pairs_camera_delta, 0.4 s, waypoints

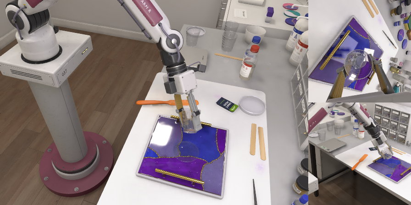R 122 70 830, 27 92 27, 51 10 -85, 56. Camera 721, 2 -71 -70

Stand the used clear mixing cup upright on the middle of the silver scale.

position x=+17 y=-116 z=+120 rotation rx=+15.1 ry=+10.3 rz=+3.6 grip=-5
